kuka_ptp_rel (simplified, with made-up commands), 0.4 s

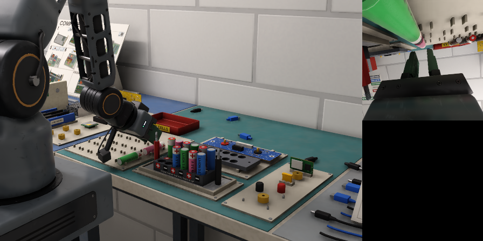R joints -18 40 131 -154 43 -5, 507 85 852, 78 -7 -62, 8 100 0, 22. Torso joints 515. Base. Camera -319 -603 1213, 78 56 -29, 58 -81 -1

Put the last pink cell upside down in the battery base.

PTP_REL {A1 0.21, A2 1.31, A3 -0.44, A4 -1.20, A5 0.78, A6 0.58}
